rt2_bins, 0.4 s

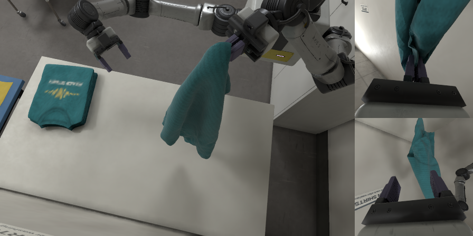R 401 -577 476, 48 69 -54, -82 57 1, 70. L 497 -256 750, 77 -62 -12, 63 78 0, 4. Base. Camera 794 -305 1138, -34 -4 -94, -21 98 3

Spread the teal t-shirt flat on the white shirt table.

0 125 125 112 136 122 143 65 131 129 164 125 124 136 255 128 128 128
